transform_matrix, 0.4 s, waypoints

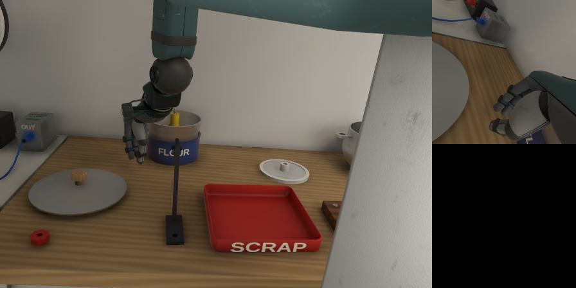R 545 148 45, 0 0 -100, 96 27 0, 15, tips 15 32 125, 24 59 126, 6 63 125. Camera -205 274 384, 86 -36 -37, -36 -93 9
matrix: -0.266 0.964 -0.001 0.545 0.964 0.266 -0.002 0.148 -0.002 -0.002 -1.000 0.045; gripper: 0.015; thumb: 0.015 0.032 0.125; index: 0.024 0.059 0.126; middle: 0.006 0.063 0.125

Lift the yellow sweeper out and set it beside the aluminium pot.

matrix: 0.050 0.996 0.070 0.574 0.981 -0.062 0.182 0.112 0.186 0.060 -0.981 0.164; gripper: 0.037; thumb: 0.015 0.020 0.125; index: 0.024 0.074 0.125; middle: 0.006 0.074 0.125
